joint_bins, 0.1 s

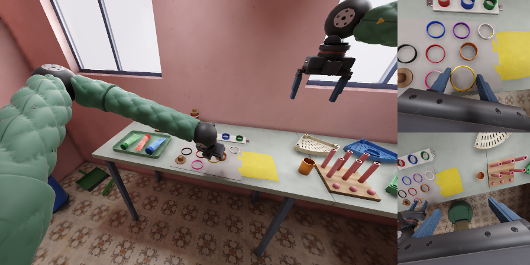R joints 121 49 -99 106 -67 98 -123, 711 -237 374, 0 0 -100, 0 -100 0, 110. L joints 107 42 -115 131 59 -65 -96, 659 79 80, 48 -12 -87, -25 -97 0, 59. Torso joints 562. Base. Camera 149 21 542, 81 21 -55, 25 -97 0

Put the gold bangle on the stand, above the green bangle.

128 128 128 128 128 128 128 255 134 135 128 125 136 131 118 129 127 128 128 128
